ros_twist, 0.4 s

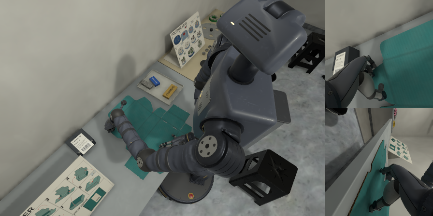R 212 -3 11, 72 -28 -64, 41 91 7, 96, tips 10 -13 121, 20 105 124, 4 106 125, -13 107 122, -28 104 102. L 541 4 56, -30 1 -96, -95 4 30, 33, tips 16 -16 107, 15 -85 107, 6 -44 74, -10 -40 66, -21 -39 60. Base. Camera 219 408 1077, 7 -52 -85, -97 -23 6

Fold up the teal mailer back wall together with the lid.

right_twist: {linear: {x: 0.000, y: 0.000, z: 0.000}, angular: {x: 0.00, y: 0.00, z: 0.00}}
right_gripper: {position: 0.089}
right_thumb: {thumb_x: 0.000, thumb_y: 0.000, thumb_z: 0.000}
right_index: {index_x: 0.002, index_y: 0.002, index_z: -0.001}
right_middle: {middle_x: 0.000, middle_y: 0.000, middle_z: 0.000}
right_ring: {ring_x: 0.000, ring_y: 0.000, ring_z: 0.000}
right_little: {little_x: 0.000, little_y: 0.000, little_z: 0.000}
left_twist: {linear: {x: -0.056, y: 0.021, z: 0.135}, angular: {x: 0.01, y: 0.16, z: 0.00}}
left_gripper: {position: 0.023}
left_thumb: {thumb_x: 0.000, thumb_y: 0.000, thumb_z: 0.000}
left_index: {index_x: 0.003, index_y: 0.010, index_z: -0.003}
left_middle: {middle_x: 0.000, middle_y: 0.000, middle_z: 0.000}
left_ring: {ring_x: 0.000, ring_y: 0.000, ring_z: 0.000}
left_little: {little_x: 0.000, little_y: 0.000, little_z: 0.000}
cmd_vel: {linear: {x: 0.000, y: 0.000}, angular: {z: 0.000}}
